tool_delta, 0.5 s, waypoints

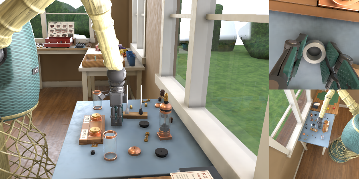R -79 488 1063, 0 100 0, 5 0 100, 36. Base. Camera 1310, 0 30 95, 100 -1 0

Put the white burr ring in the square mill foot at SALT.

R545502439500500500464 B500500500
